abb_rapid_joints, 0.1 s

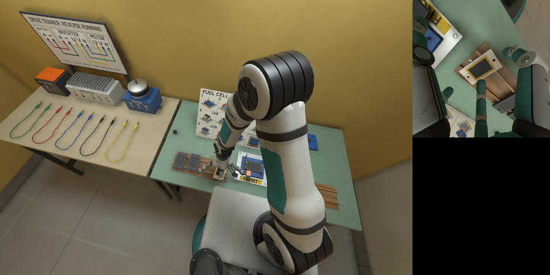R joints -37 37 133 -1 10 -46, 340 212 71, 0 -1 -100, 10 99 -1, 144, tips 0 -119 127, 69 -22 147, 69 95 129, 2 -4 136, -69 -22 147. Torso joints 850. Base. Camera 8 206 920, 50 13 -86, 25 -97 0
MoveAbsJ [-37.1,37.0,133.3,-1.2,9.9,-45.8], vmax, fine, tool0;
g_MoveTo 144.3;
Set_thumb [0.0,-119.0,127.1];
Set_index [68.5,-21.7,146.7];
Set_middle [68.9,94.7,129.5];
Set_ring [2.4,-3.6,136.5];
Set_little [-68.6,-21.8,146.6];
Set_torso [850.1];
Set_base [0.0,0.0,0.0];

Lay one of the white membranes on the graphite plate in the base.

MoveAbsJ [-37.1,36.0,133.7,-1.0,10.4,-46.0], vmax, fine, tool0;
g_MoveTo 144.4;
Set_thumb [0.0,-118.7,127.9];
Set_index [68.5,-21.7,146.8];
Set_middle [69.0,95.0,129.2];
Set_ring [2.2,-3.5,136.5];
Set_little [-68.2,-21.8,146.7];
Set_torso [837.9];
